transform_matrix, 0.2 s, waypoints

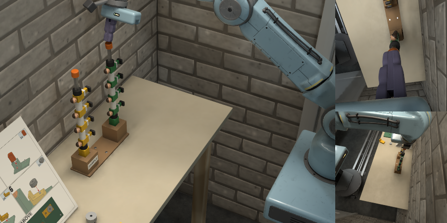R 713 108 366, 1 39 -92, 100 -1 1, 0. Camera -48 1194 1150, 37 -69 -62, -88 -47 1
matrix: 0.004 1.000 0.009 0.713 0.920 -0.008 0.392 0.108 0.392 0.007 -0.920 0.366; gripper: 0.000

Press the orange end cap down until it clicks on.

matrix: 0.004 1.000 0.006 0.714 1.000 -0.005 0.024 0.109 0.024 0.006 -1.000 0.365
